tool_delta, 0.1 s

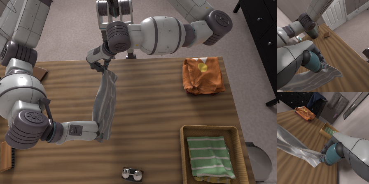R -220 638 102, -1 100 0, 100 1 0, 0, tips 22 44 154, 30 60 154, 7 57 153. L -213 638 428, 0 100 1, 100 0 1, 0, tips 23 -50 153, 27 -69 153, 7 -61 155. Base. Camera 1641, -5 91 41, 100 6 0

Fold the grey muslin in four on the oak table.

R497493502499500500500t504540482i497476488m500491495 L498494501499500500500t503467484i501519491m500513492 B500499499
